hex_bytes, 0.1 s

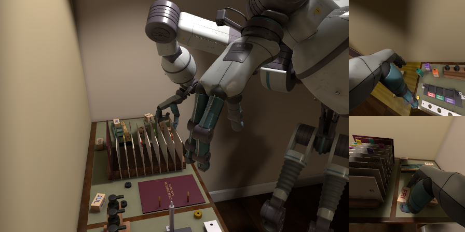R -41 588 1144, -2 90 -43, -100 0 5, 34, tips 21 19 153, 22 94 154, 8 54 83. L 77 218 382, 0 100 0, 63 0 78, 119, tips 21 14 152, 30 -130 154, 6 -130 154. Base. Camera 650, 0 42 91, 100 0 0

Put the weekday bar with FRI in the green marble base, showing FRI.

8128797D68527356E7D60800800800800800800800800800800800800800800800000800800800800800800800800800800800800
